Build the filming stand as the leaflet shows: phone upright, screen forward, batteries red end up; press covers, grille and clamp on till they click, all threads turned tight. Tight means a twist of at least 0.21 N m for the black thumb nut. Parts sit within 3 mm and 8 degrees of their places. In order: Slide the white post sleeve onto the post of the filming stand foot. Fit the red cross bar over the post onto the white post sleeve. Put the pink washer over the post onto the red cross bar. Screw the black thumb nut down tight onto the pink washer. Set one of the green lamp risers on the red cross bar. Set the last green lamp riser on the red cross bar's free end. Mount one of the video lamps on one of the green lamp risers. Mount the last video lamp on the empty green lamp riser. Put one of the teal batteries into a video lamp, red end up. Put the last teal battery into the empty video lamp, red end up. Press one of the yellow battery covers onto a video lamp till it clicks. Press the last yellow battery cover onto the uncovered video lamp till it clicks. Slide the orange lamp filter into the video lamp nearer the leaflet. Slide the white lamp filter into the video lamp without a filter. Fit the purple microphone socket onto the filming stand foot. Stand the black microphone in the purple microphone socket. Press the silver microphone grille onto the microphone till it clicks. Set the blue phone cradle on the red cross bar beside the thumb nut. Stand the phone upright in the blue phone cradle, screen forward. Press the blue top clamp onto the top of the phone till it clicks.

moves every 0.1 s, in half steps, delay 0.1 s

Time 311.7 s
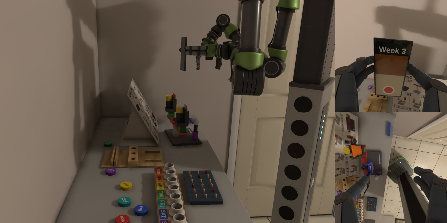C516 R553549647500600500594500533097t500442645i512556647m488557646e630544618 L518523591402499478478504598065t500541644i512459646m488459646e568541502

hold
hold
hold
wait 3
L502500498
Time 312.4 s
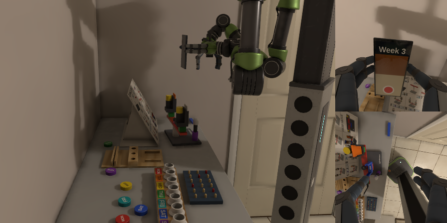C516 R553550647500600500594500533097t500442645i512556647m488557646e630544618 L519522591402500478478500598065t500541644i512459646m488459646e568541503

hold
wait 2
B500496500
B499485501
B498470502
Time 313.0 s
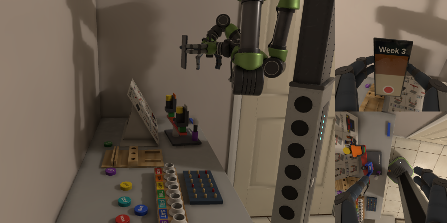C516 R554549648500600500594500533097t500442645i512556647m488557646e631544619 L519522591402500478478500598065t500541644i512459646m488459646e568541503

L511496508 B498457503
B498451503
B498453503
B498461503
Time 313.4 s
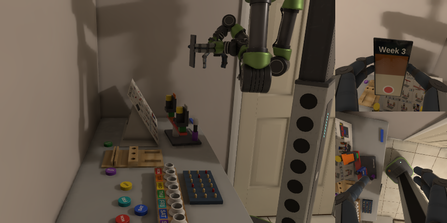C516 R566550663500600500594500534097t500442645i512556647m488557646e641544632 L532522606402500478478501598065t500541644i512459646m488459646e579542516

B499475502
B499491501
hold
hold
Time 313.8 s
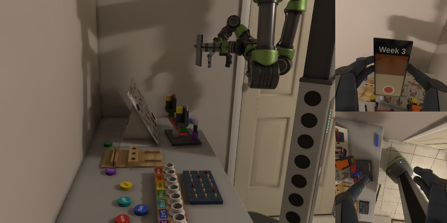C516 R571550670500600500594500534097t500442645i512556647m488557646e648544641 L537522613403500477477501597065t500541644i512459646m488459646e587541524

hold
hold
hold
hold
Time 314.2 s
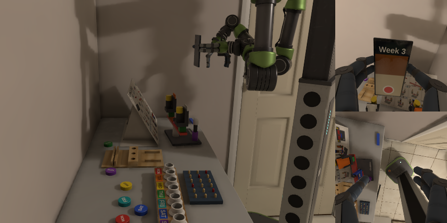C516 R570549668500600500594500534097t500442645i512556647m488557646e647544640 L536522611403500477477500597065t500541644i512459646m488459646e586541524

hold
hold
hold
hold
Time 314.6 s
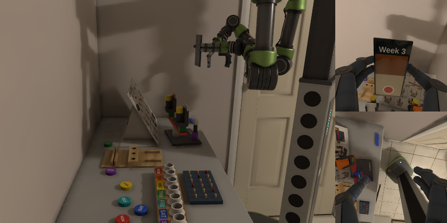C516 R570549669500600500594500534097t500442645i512556647m488557646e648544641 L537522612403500477477500597065t500541644i512459646m488459646e587541524

hold
L504500501498500502500
L502510502489498504500
L497524504476498508500
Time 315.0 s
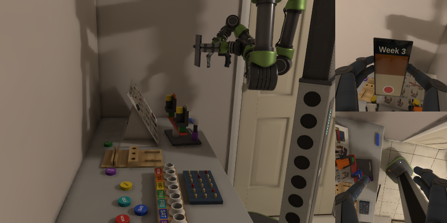C516 R570550669500600500594500534097t500442645i512556647m488557646e647544641 L536522612403500477477501597065t500541644i512459646m488459646e587541524

L493534503459496514500
L491538503444496519500
L491538503427498527500
L493540503412498530500
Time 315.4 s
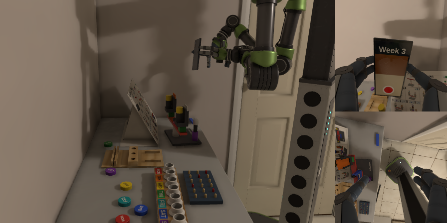C516 R570549669500600500594500534097t500442645i512556647m488557646e648544641 L535528613404484477474524593065t500541644i512459646m488459646e587541524

L493540503401498535500
L492540501395498536500
L492538499391498537500
L492536499391498537500
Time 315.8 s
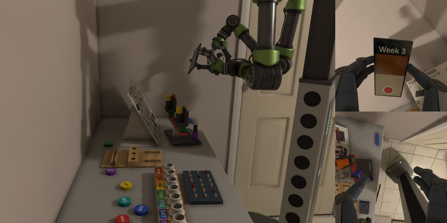C516 R570549669500600500594500534097t500442645i512556647m488557646e648544641 L534534614411455495463566565065t500541644i512459646m488459646e588540520

L492534499389498535500t500467492
L492532499389498535500
L492530499389498533500
L494528499389496533500
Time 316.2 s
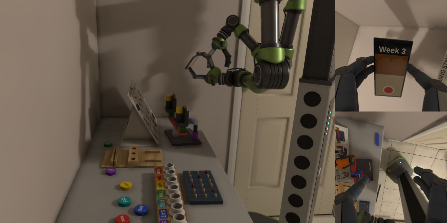C516 R570549669500600500594500534097t500442645i512556647m488557646e648544641 L532540615423444529445583511065t500541644i512459646m488459646e591538513

L494526501387496532500
L494526501388498530500
L492526501388498530500
L494526501388498530500
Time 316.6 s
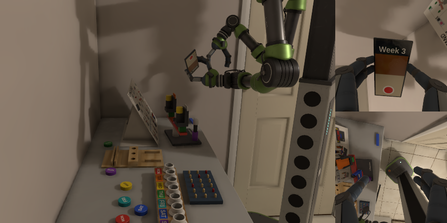C516 R570549669500600500594500534097t500442645i512556647m488557646e648544641 L531545616431462562430559460065t500541644i512459646m488459646e596535507

L493526503388500530500
L493524503388500530500
L493524505388502530500
L495524505387502532500
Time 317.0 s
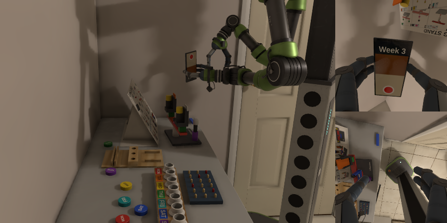C516 R570549669500600500594500534097t500442645i512556647m488557646e648544641 L529551617435498576424508436065t500541644i512459646m488459646e600533504

L495524507387504532500
L495524507389504533500
L495524507389506535500
L495524507389506537500
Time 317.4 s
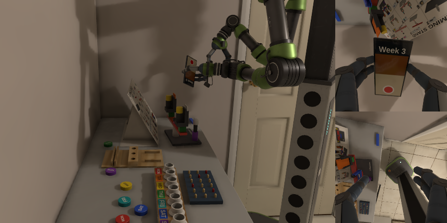C516 R570549669500600500594500534097t500442645i512556647m488557646e648544641 L528556618434535566426452452065t500541644i512459646m488459646e600534506

L497524508389506537500
L499524508391506537500
L499524508390504539500
L499526508390504539500
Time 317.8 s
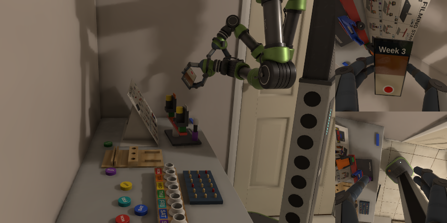C516 R570549669500600500594500534097t500442645i512556647m488557646e648544641 L527561619425555537441420500065t500541644i512459646m488459646e596537513

L497526508390504539500
L497528508390504539500
L499530508390504539500
L499530508392504539500
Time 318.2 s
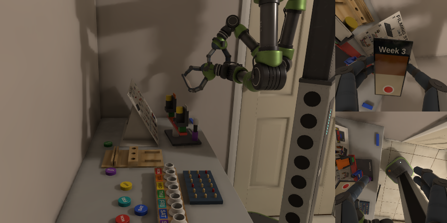C516 R570550669500600500594500534097t500442645i512556647m488557646e648544641 L525567620413548502461426555065t500541644i512459646m488459646e592541523

L499530506395502538500
L499530504401502537500
L500528502412502532500
L500526502427502527500
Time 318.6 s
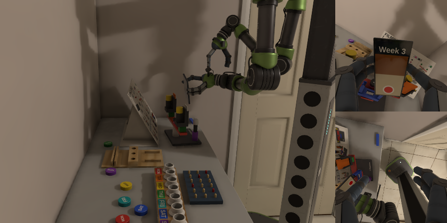C516 R570549669500600500594500534097t500442645i512556647m488557646e648544641 L525572620404521481475467591065t500541644i512459646m488459646e591543532

L500516502453500517500
hold
hold
hold
